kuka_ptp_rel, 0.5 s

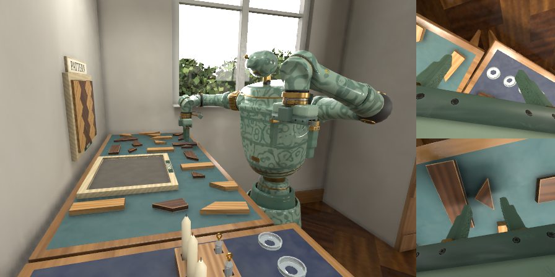R joints 87 80 -75 130 -129 110 -152, 397 -345 64, -1 0 -100, 25 97 0, 49. L joints 121 73 -86 94 152 -142 78, 482 456 214, -1 0 -100, 0 100 0, 110. Torso joints 211. Base. Camera 1005 855 378, -52 -82 -23, -85 53 3

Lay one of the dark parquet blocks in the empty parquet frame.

R: PTP_REL {A1 -4.04, A2 1.17, A3 -1.50, A4 0.36, A5 -1.04, A6 -5.89, A7 2.84}
R: GRIP(45.4)
